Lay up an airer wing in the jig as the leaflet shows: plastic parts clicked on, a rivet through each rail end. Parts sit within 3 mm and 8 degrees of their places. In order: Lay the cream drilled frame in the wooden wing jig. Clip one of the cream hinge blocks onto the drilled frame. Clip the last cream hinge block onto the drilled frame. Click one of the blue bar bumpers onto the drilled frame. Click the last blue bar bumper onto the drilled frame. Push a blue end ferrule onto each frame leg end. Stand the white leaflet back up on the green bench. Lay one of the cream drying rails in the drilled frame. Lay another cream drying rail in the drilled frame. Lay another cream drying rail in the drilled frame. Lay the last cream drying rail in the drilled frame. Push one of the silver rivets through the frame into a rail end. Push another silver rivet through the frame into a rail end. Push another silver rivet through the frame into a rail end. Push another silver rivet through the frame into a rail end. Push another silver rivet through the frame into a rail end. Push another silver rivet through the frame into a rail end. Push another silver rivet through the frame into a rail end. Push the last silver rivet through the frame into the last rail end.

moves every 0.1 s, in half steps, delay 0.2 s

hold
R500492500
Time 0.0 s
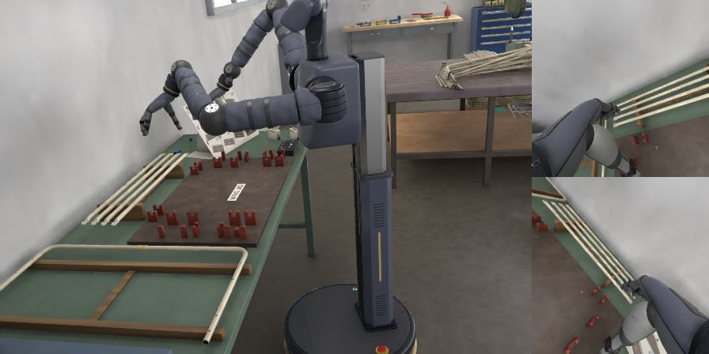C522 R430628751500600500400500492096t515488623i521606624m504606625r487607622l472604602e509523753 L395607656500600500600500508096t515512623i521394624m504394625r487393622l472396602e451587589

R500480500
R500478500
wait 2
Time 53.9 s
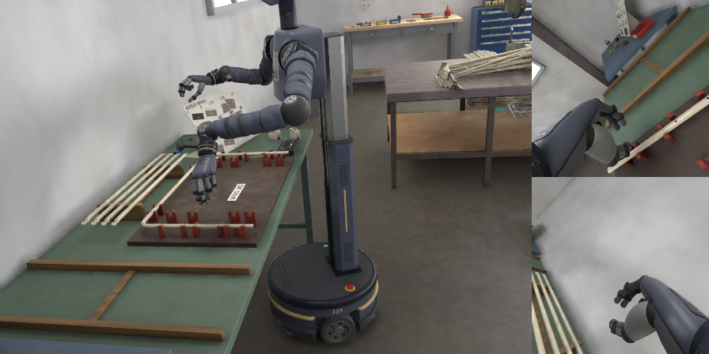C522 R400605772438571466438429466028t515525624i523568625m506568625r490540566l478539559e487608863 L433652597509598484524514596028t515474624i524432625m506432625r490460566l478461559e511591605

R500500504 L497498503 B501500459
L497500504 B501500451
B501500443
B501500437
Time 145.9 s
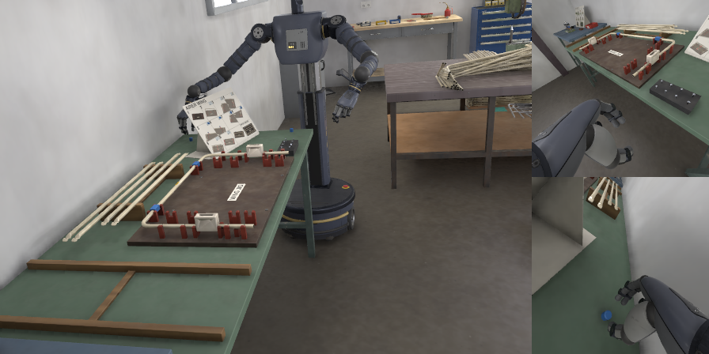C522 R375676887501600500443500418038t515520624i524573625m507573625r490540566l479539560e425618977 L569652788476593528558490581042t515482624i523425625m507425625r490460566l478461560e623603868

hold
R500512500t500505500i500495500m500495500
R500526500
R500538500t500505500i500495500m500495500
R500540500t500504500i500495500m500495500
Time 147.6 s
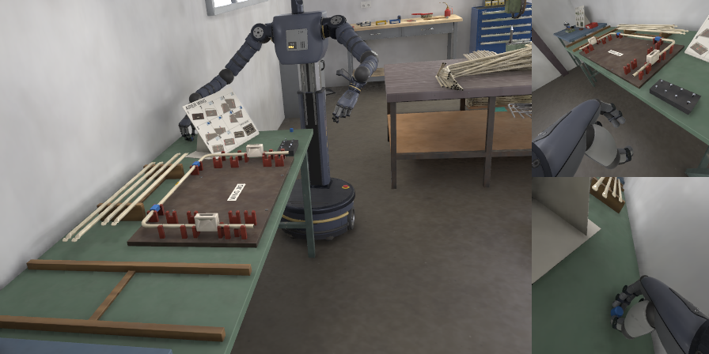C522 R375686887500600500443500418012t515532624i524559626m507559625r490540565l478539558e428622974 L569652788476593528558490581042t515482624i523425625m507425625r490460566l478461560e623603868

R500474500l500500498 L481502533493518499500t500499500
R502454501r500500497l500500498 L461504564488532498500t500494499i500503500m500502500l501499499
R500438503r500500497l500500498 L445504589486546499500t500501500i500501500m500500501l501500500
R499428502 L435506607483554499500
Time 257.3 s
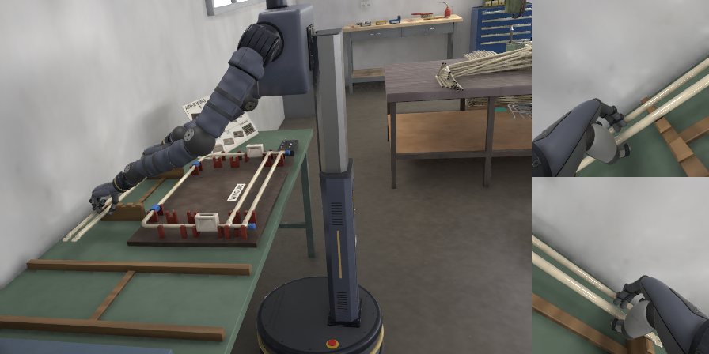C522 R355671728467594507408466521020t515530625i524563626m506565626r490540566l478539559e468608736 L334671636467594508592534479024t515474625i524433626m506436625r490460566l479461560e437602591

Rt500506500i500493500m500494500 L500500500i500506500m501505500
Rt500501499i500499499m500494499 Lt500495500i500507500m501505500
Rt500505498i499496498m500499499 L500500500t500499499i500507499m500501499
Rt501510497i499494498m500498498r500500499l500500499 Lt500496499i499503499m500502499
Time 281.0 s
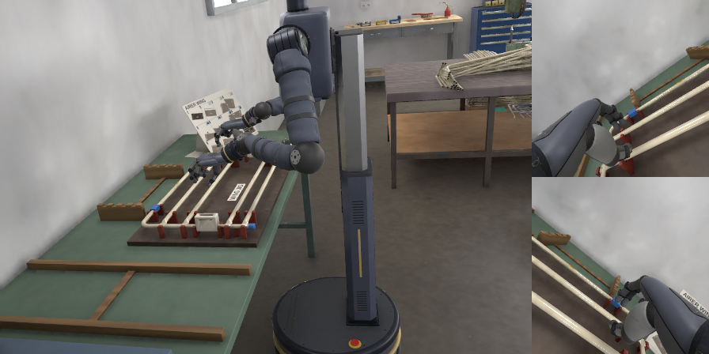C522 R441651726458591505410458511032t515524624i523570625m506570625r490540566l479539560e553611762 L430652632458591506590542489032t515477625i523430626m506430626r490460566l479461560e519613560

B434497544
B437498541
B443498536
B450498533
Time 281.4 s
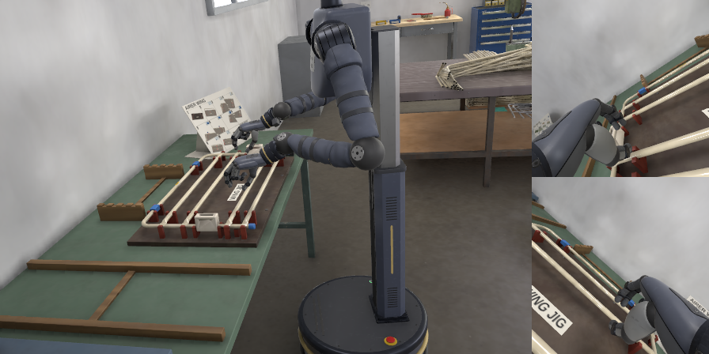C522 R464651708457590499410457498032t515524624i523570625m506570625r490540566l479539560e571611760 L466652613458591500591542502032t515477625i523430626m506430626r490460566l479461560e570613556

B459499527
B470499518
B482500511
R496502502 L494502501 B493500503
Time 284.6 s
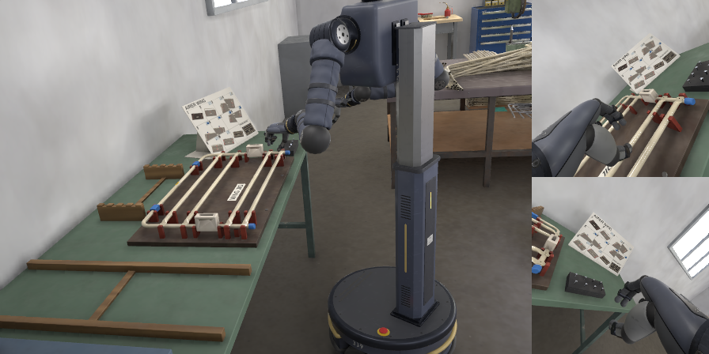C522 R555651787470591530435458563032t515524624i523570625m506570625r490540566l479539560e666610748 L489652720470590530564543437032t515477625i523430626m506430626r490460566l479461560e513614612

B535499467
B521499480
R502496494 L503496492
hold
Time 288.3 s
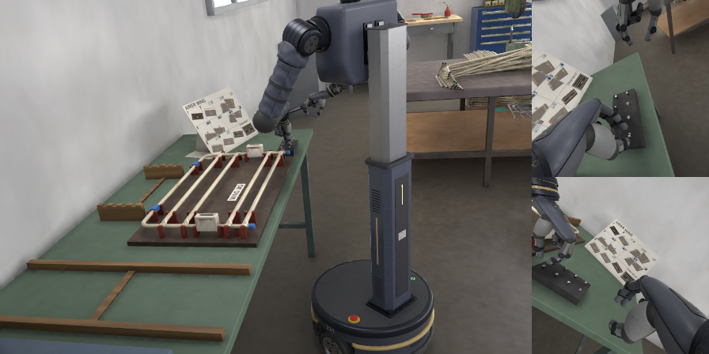C522 R541655830466594508408466521032t515524624i523570625m506570625r490540566l479539560e645577807 L508672783509600501513500401012t515467625i524440625m506440625r490460566l478461559e486617681

L508526503
L506528502
L504522501
L501516498
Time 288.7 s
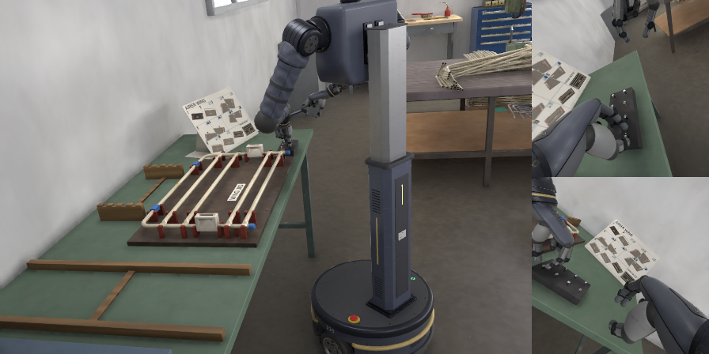C522 R541655830466594508408466521032t515524624i523570625m506570625r490540566l479539560e645577807 L509676784509600501513500401012t515467625i524440625m506440625r490460566l478461560e487618682

hold
hold
R500500500 L500500500
hold
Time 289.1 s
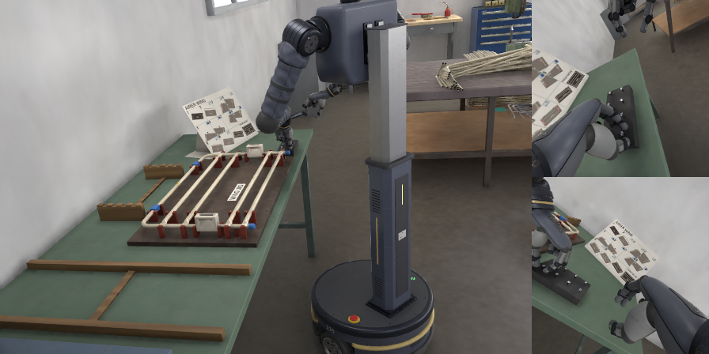C522 R541655830467594508408466521032t515524624i523570625m506570625r490540566l479539560e645577807 L509679784509600501513500401012t515467625i524440625m506440625r490460566l478461560e488618682

Lt500496500i499502500m499503500
hold
Lt500495500i499502500
Li499502500m499503500
Li499502500m499503499
Li499502500m499504499
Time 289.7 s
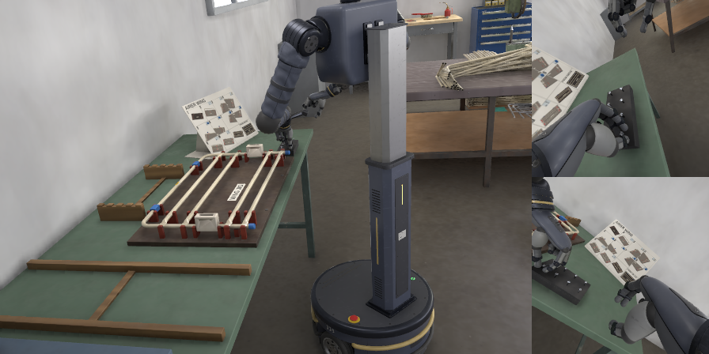C522 R541655830466594508408466521032t515524624i523570625m506570625r490540566l479539560e645577807 L509679784509600501513500401004t515462625i522442625m505443625r490460566l478461559e488618682

Li499502500m500504499
Li499502500
Li500502500
Li500501500
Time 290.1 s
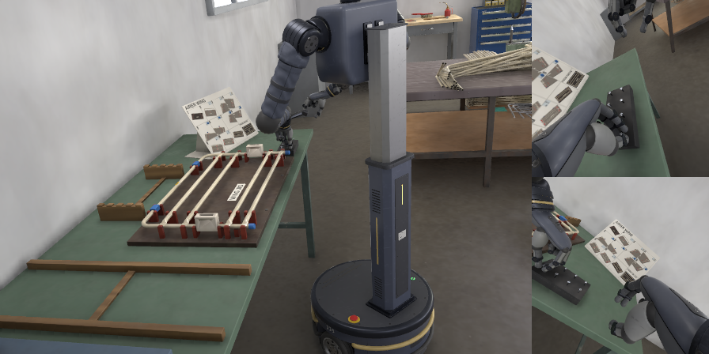C522 R541655830466594508408466521032t515524624i523570625m506570625r490540566l479539560e645577807 L509679784509600501513500401001t515461625i521444625m504447624r490460566l478461560e488618682

hold
hold
L500496500
L500492500
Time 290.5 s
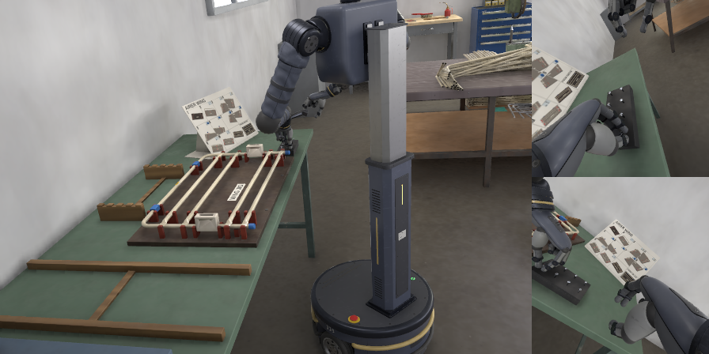C522 R541655830466594508408466521032t515524624i523570625m506570625r490540566l479539560e645577807 L509679784509600501513500401000t515461625i521446625m505448624r490460566l478461560e488618682

L500482500
L499470502500498500500
L498454509500486500500
L497444518500470500500
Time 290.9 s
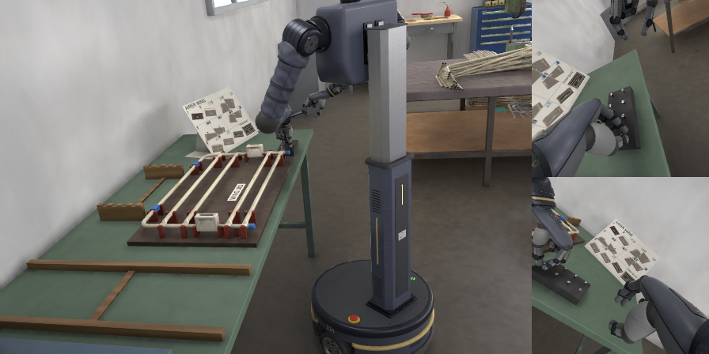C522 R541655830466594508408466521032t515524624i523570625m506570625r490540566l479539560e645577807 L509676784509600501513500401000t515461625i521446625m505448624r490460566l478461559e488618682

L498454526500454500500e539514525
L495472534500444500500e552514537
L493486535500442500500
L496490532499446502500
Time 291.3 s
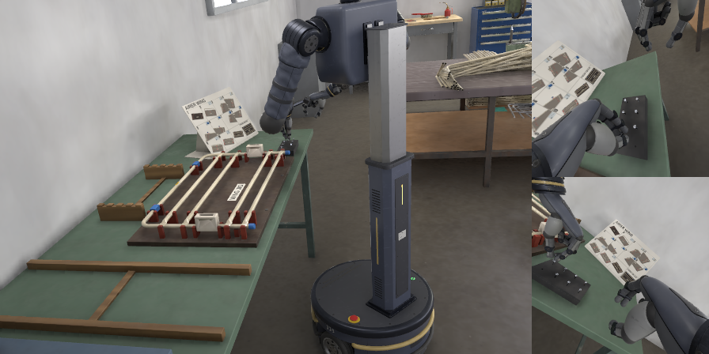C522 R541655830467594508408466521032t515524624i523570625m506570625r490540566l479539560e645577807 L508667788509600504538500407000t515461625i521446625m505448624r490460566l478461559e492619684

L497494523499458502500
L499496514500472500500
L498500506
L499500502499496502500
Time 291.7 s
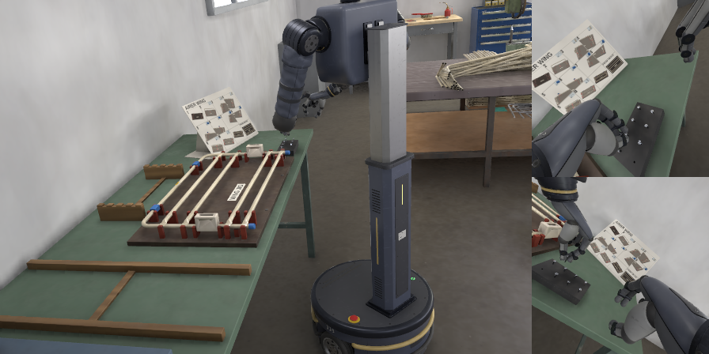C522 R541655830466594508408466521032t515524624i523570625m506570625r490540566l479539560e645577807 L507664795507600506569500427000t515461625i521446625m505448624r490460566l478461559e505621694

hold
hold
hold
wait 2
L503500500
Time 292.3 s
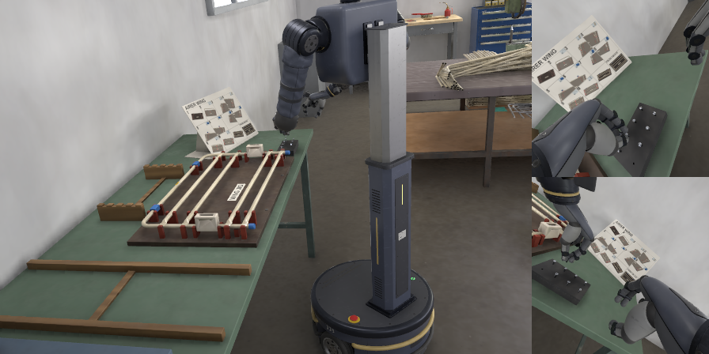C522 R541655830466594508408466521032t515524624i523570625m506570625r490540566l479539560e645577807 L507665795506600506570500429000t515461625i521446625m505448624r490460566l478461560e506621694

hold
hold
hold
L496490485501504498500
L491480466501508498500
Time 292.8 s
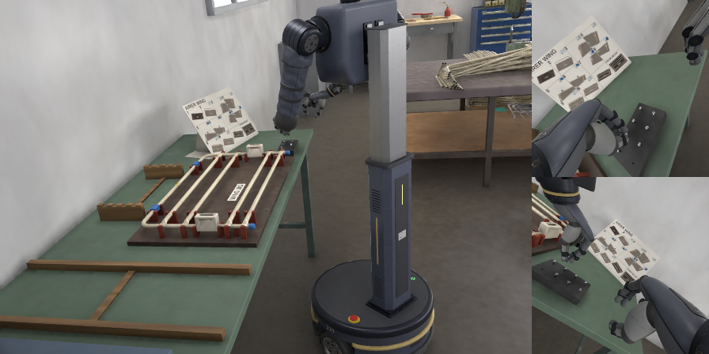C522 R541655830466594508408466521032t515524624i523570625m506570625r490540566l479539560e645577807 L507665795506600506570500429000t515461625i521446625m505448624r490460566l478461560e506621695

L482468434500516500500
L479458409500522500500e444502412
L473458389500526500500e431492392
L471468383500528500500
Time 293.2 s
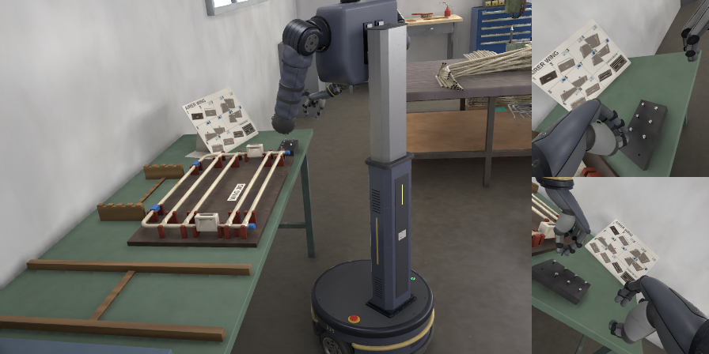C522 R541655830466594507408466521032t515524624i523570625m506570625r490540566l479539560e645577807 L506661788507600506565500424000t515461625i521446625m505448624r490460566l478461560e502622687

L473492389500528500500
L478516403498524499500
L485536436498516499500
L492544471
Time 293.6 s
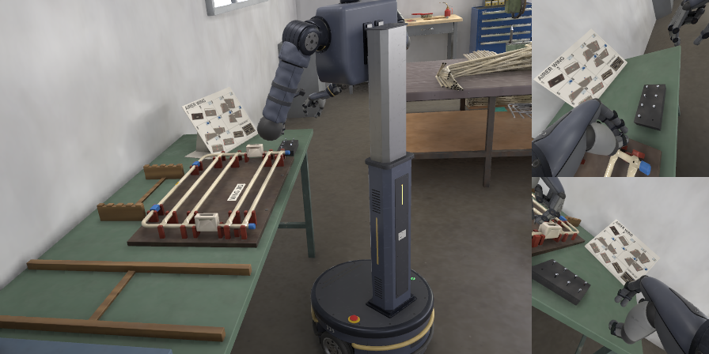C522 R541655830466594508408466521032t515524624i523570625m506570625r490540566l479539560e645577807 L499655762507600505547501412000t515461625i521446625m505448624r490460566l478461560e486617657

L499538492
L501526498
hold
hold
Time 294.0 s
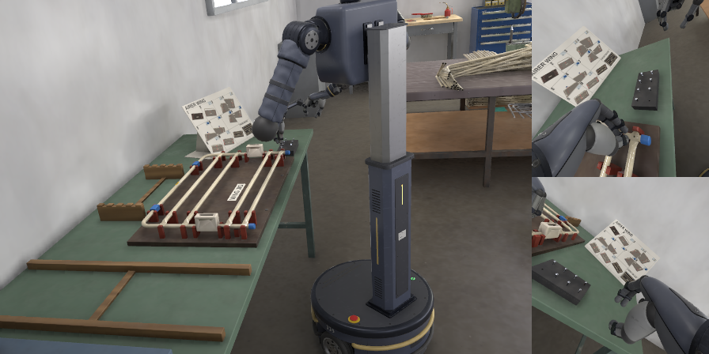C522 R541655830466594508408466521032t515524624i523570625m506570625r490540566l479539560e645577807 L498662755508600504543500410000t515461625i521446625m505448624r490460566l478461560e486616652

hold
L499500502
hold
L505504504
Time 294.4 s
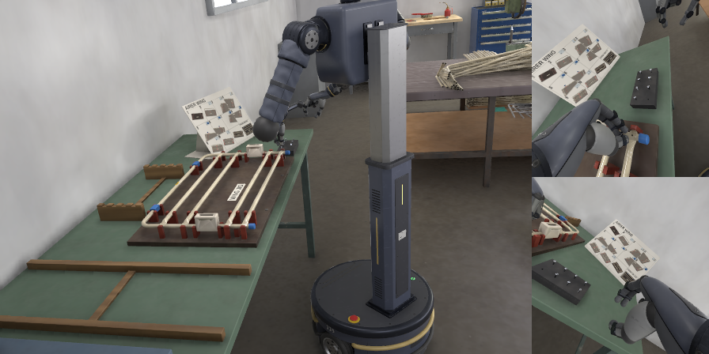C522 R541655830467594508408466521032t515524624i523570625m506570625r490540566l479539560e645577807 L498664755508600504543500410000t515461625i521446625m505448624r490460566l478461560e486616652

L511508508
L511512508
L505512504
L500514500
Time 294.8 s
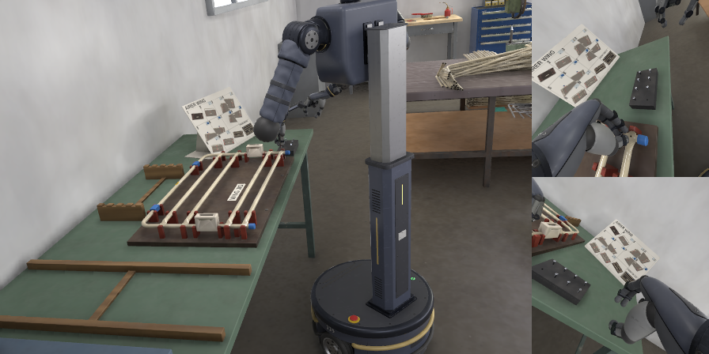C522 R541655830467594508408466521032t515524624i523570625m506570625r490540566l479539560e645577807 L499665757508600504543500410000t515461625i521446625m505448624r490460566l478461560e488617654

L498514499
L500510500
L500508500
L500508500
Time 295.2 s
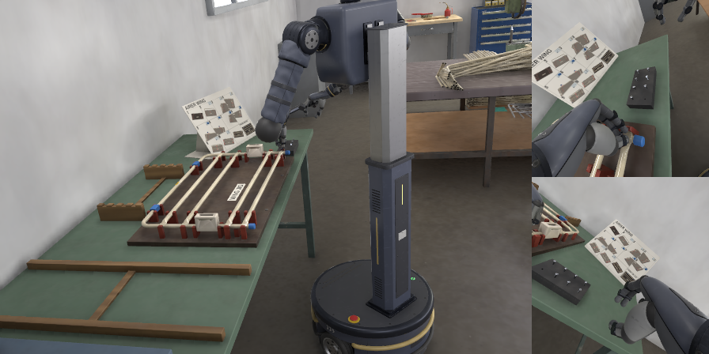C522 R541655830467594508408466521032t515524624i523570625m506570625r490540566l479539560e645577807 L499668757508600504543500410000t515461625i521446625m505448624r490460566l478461560e488618654

L500508500
hold
L500502500
hold
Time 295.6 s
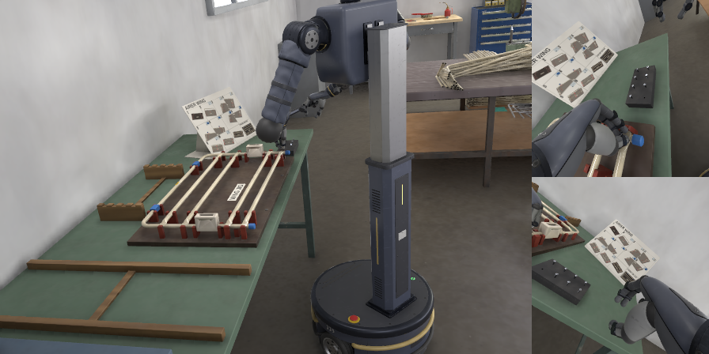C522 R541655830466594508408466521032t515524624i523570625m506570625r490540566l479539560e645577807 L499670757508600504543500410000t515461625i521446625m505448624r490460566l478461560e489618654

hold
L500504500
L500506500
hold
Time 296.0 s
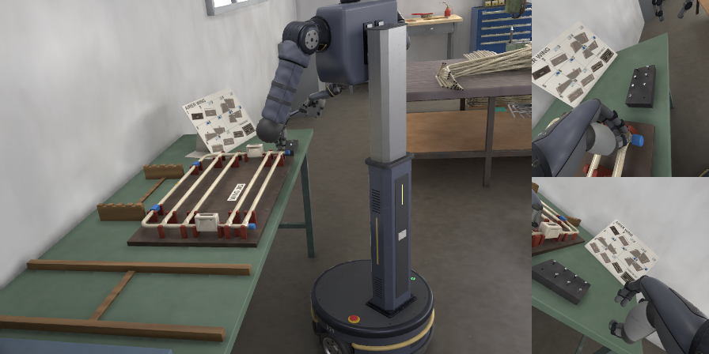C522 R541655830466594508408466521032t515524624i523570625m506570625r490540566l479539560e645577807 L499670757508600504543500410000t515461625i521446625m505448624r490460566l478461560e489618654

L500502500
hold
hold
L500498500t500504500i503496500m502493502
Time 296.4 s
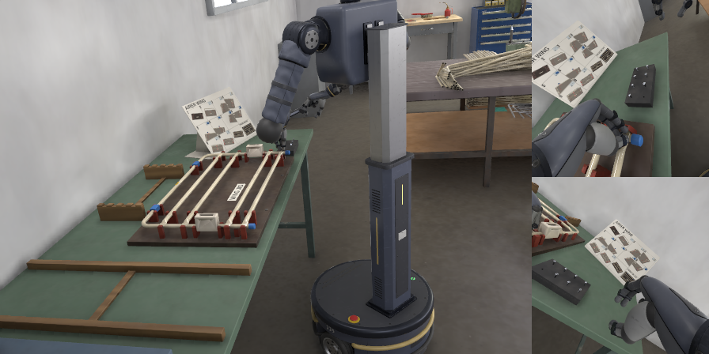C522 R541655830466594508408466521032t515524624i523570625m506570625r490540566l479539560e645577807 L499671757508600504543500410000t515461625i521446625m505448624r490460566l478461560e489618654

L500496500t500508500i503492500m502490502
L500496500
L498496499m500495500
L498496499
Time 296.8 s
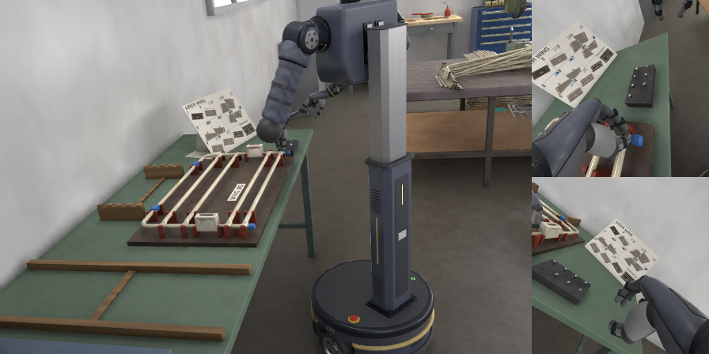C522 R541655830466594508408466521032t515524624i523570625m506570625r490540566l479539560e645577807 L500670757508600504543500410010t515466625i523441625m506441626r490460566l478461560e489618654

hold
hold
hold
L500494500t500496499i500501499m500501499
L500486500t501491498i499503499m500503499r500500498l501500499
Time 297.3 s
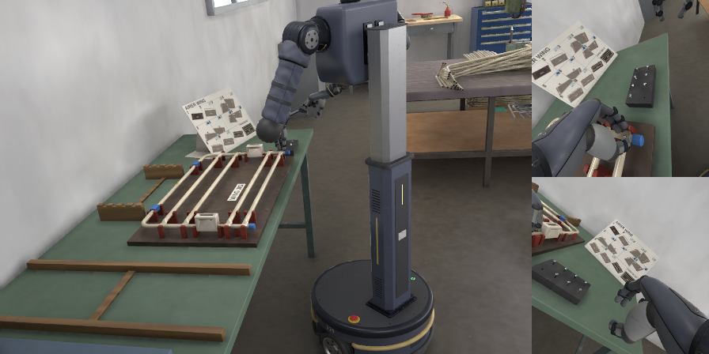C522 R541655830466594508408466521032t515524624i523570625m506570625r490540566l479539560e645577807 L499670757508600504543500410016t515469625i524438625m506437625r490460566l478461560e489618654

L500466500t500497499i500501500m500501500r499500500l501500500e486492502
L504448505500502500500t501494498i499502499m500503499r500500499l500500499
L512444534500510500500t501491497i499505499m500505498r500500497l500500497
L521454568500518500500t501490497
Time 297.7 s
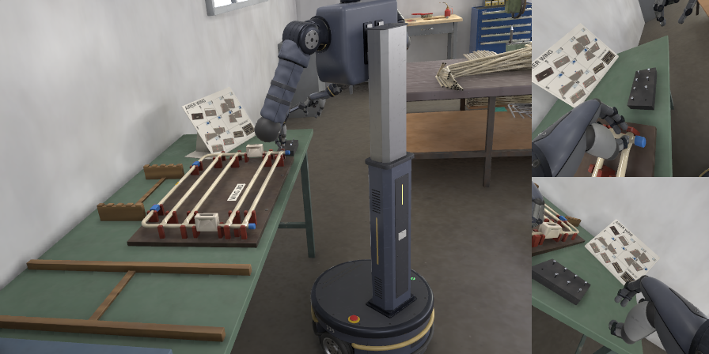C522 R541655830467594508408466521032t515524624i523570625m506570625r490540566l479539560e645577807 L499664757508600504543500410009t515463623i524439625m506439625r490460565l479461559e488617654

L528474596500524500500r500500497
L534496611500528500500t499511503i501496501m500496502r500500502l500500502
L534518611500528500500r500499503
L530532600500526500500t499510503i501497501r500499503
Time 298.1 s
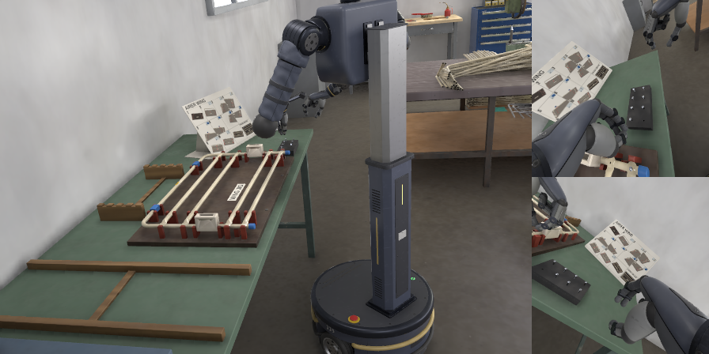C522 R541655830467594508408466521032t515524624i523570625m506570625r490540566l479539560e645577807 L505657776508600502527500404000t516457621i523443624m506443623r490460562l479461557e486618673

L520552573501518498500r500500502l500500502
L513564545503510500500
L506556519502504501500
L502536504
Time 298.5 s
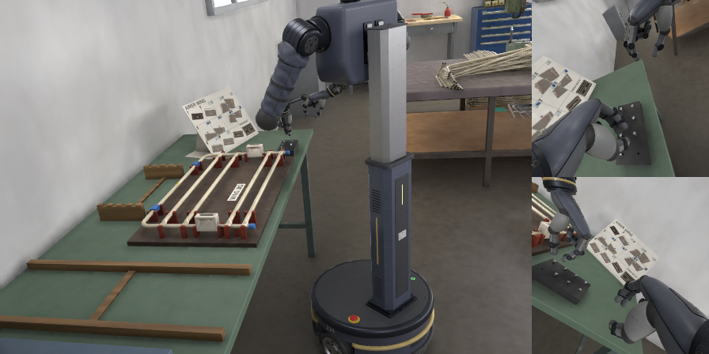C522 R541655830467594508408466521032t515524624i523570625m506570625r490540566l479539560e645577807 L510665791509600501514499401012t515467624i524440625m506440625r490460566l478461559e488617688

L500518497
hold
hold
hold
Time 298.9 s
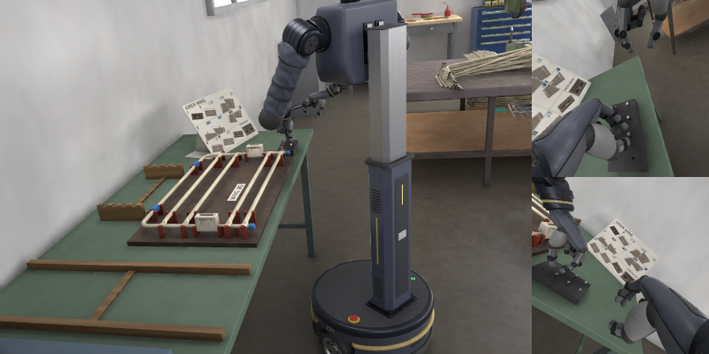C522 R541655830467594508408466521032t515524624i523570625m506570625r490540566l479539560e645577807 L510672793508600501513500401012t515467624i524440625m506440625r490460566l478461560e491617690

L503508502
L505518504
L505526504
L503528502
L502524501
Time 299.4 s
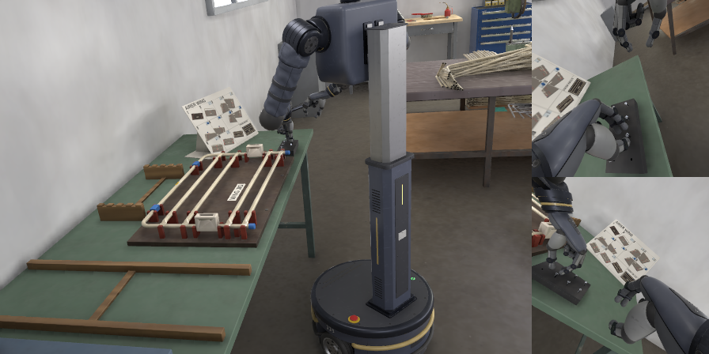C522 R541655830467594508408466521032t515524624i523570625m506570625r490540566l479539560e645577807 L511674793508600501513500401012t515467624i524440625m506440625r490460566l478461560e492618690

L502516501
L500508500
hold
hold
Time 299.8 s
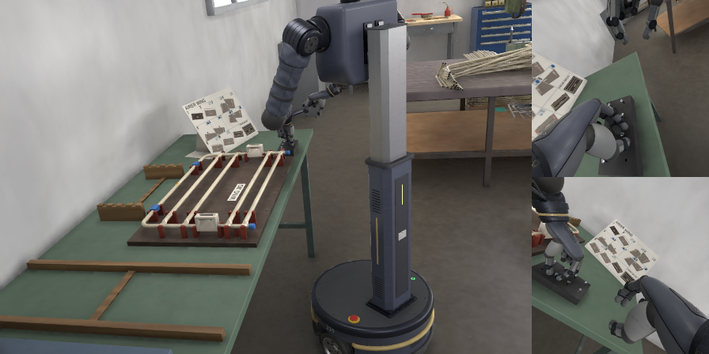C522 R541655830466594508408466521032t515524624i523570625m506570625r490540566l479539560e645577807 L511679794509600501513500401012t515467624i524440625m506440625r490460566l478461560e494618691

hold
Lt500497500i499502500m499503500
hold
Lt500497500i499502500
Lt500496500i499502500m499503499
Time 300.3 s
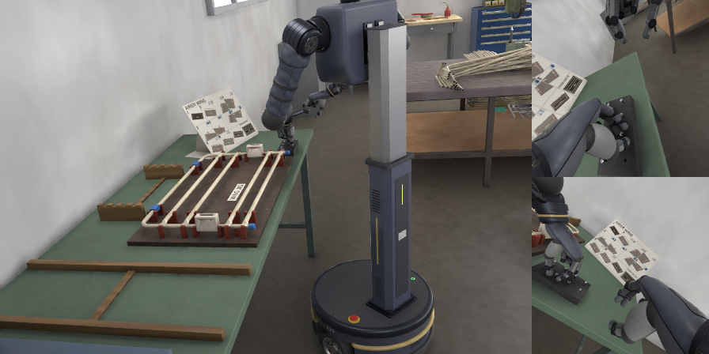C522 R541655830466594508408466521032t515524624i523570625m506570625r490540566l479539560e645577807 L511679794508600501513500401008t515465624i523441625m505442625r490460566l478461560e494618691

Li499502500m499504499
Li499502500
Li499502500m500503499
Li499502500
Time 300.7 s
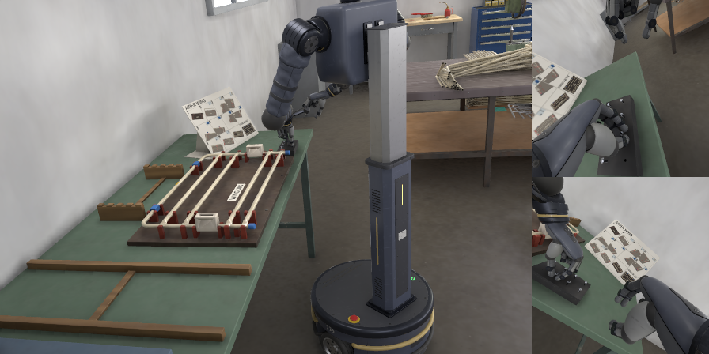C522 R541655830466594508408466521032t515524624i523570625m506570625r490540566l479539560e645577807 L511679794508600501513500401002t515461624i522443625m504445624r490460566l478461560e494618691

Li499502500
Lm500501500
hold
hold
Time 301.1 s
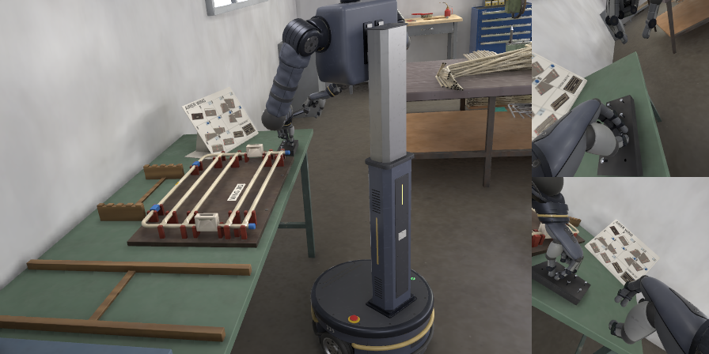C522 R541655830466594508408466521032t515524624i523570625m506570625r490540566l479539560e645577807 L511679794508600501513500401000t515461624i521445625m504447623r490460566l478461560e494618691

L501496498
L501492498
L500482500
L499470502501498498500
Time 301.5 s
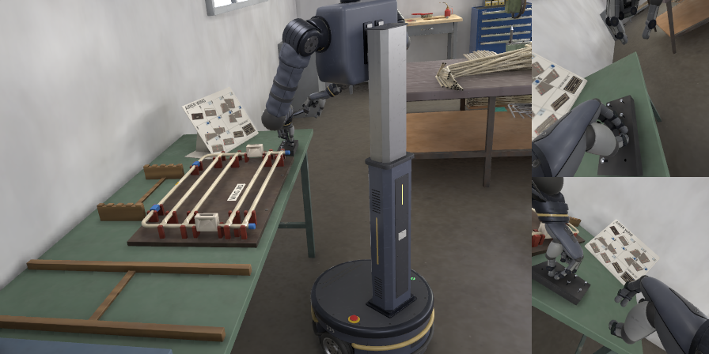C522 R541655830466594508408466521032t515524624i523570625m506570625r490540566l479539560e645577807 L511679794508600501513500401000t515461624i521446625m504448624r490460566l478461560e494618691

L496454502500486500500e497500498
L493446500500468500500e510506497
L492456501500454500500
L490474503500444500500
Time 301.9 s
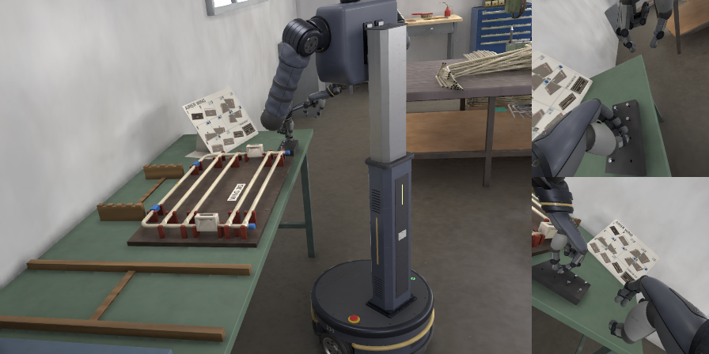C522 R541655830466594508408466521032t515524624i523570625m506570625r490540566l479539560e645577807 L511671794508600502520500402000t515461624i521446625m504448624r490460566l478461560e493618690

L489484504500442500500
L489488504500446500500
L490492503499458502500
L494496501499474502500
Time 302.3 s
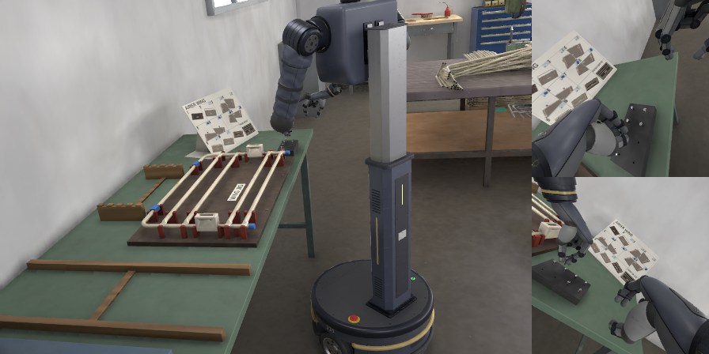C522 R541655830466594508408466521032t515524624i523570625m506570625r490540566l479539560e645577807 L508665795508600506557500418000t515461624i521446625m504448624r490460566l478461560e502621691

L497498500500488500500
L500500500500496500500
hold
hold
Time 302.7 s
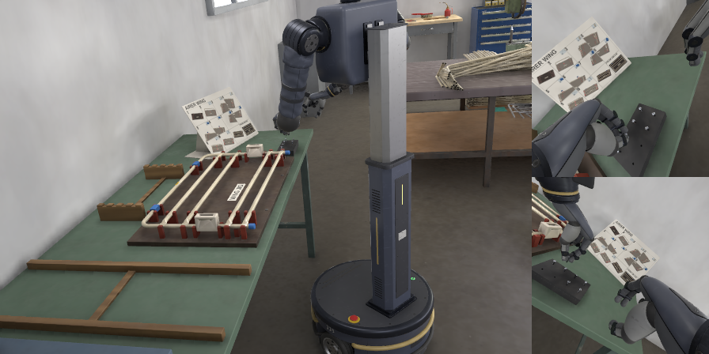C522 R541655830466594508408466521032t515524624i523570625m506570625r490540566l479539560e645577807 L507664795507600507570500428000t515461624i521446625m504448624r490460566l478461560e508622694

L491492486500504500500
L480482467500510500500
L460468440500520500500e441500438
L446458416500530500500e420492414
L435458401498534499500e408482396
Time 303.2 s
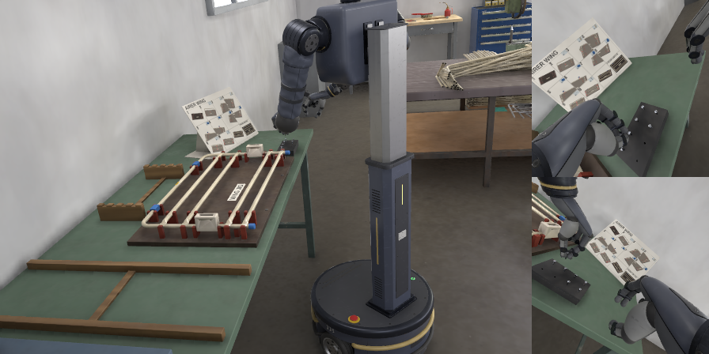C522 R541656830466594507408466521032t515524624i523570625m506570625r490540566l479539560e645577807 L505663792506600506567500426000t515461624i521446625m504448624r490460566l478461560e505623690

L434468395498536499500e407468387
L436490399500536500500
L445512411500532500500
L463534439498520499500
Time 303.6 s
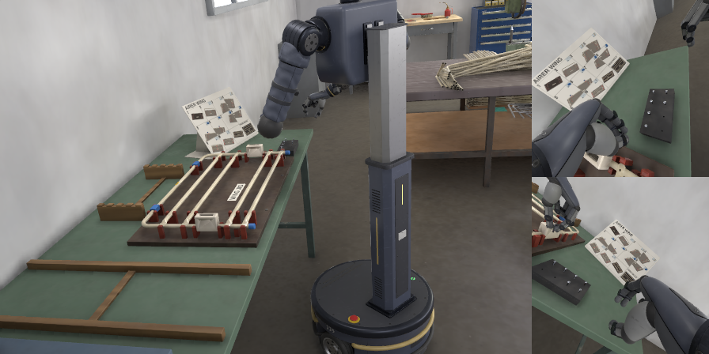C522 R541655830466594508408466521032t515524624i523570625m506570625r490540566l479539560e645577807 L493655772507600504549500413000t515461624i521446625m504448624r490460566l478461560e487619670

L482546471498510499500
L494540491
L498526499
hold
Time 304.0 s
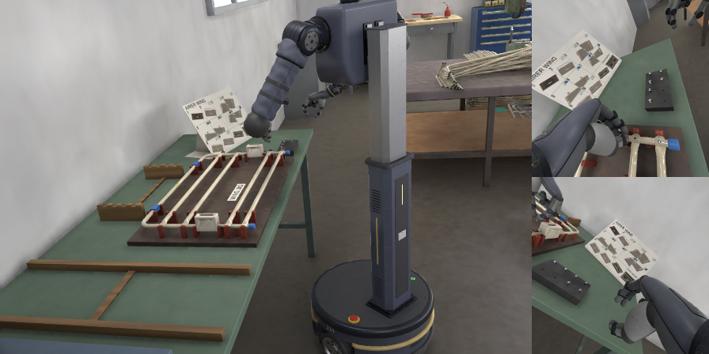C522 R541655829467594508408466521032t515524624i523570625m506570625r490540566l479539560e645577807 L485660759508600503534500406000t515461624i521446625m504448624r490460566l478461560e479612654

hold
hold
L508506503
L512510507
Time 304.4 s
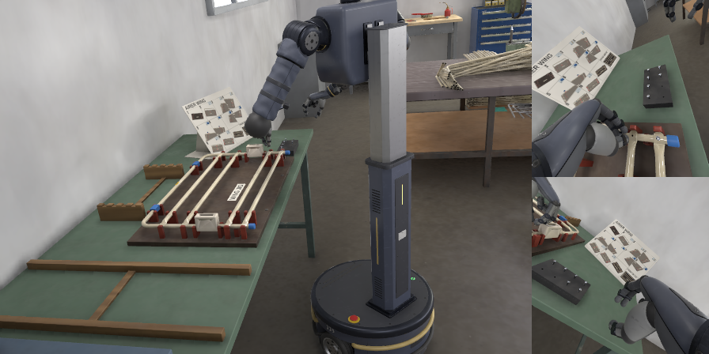C522 R541655830466594508408466521032t515524624i523570625m506570625r490540566l479539560e645577807 L484664759508600503533500406000t515461624i521446625m504448624r490460566l478461560e479613654

L511514506
L505514504
L500514500
L498512499
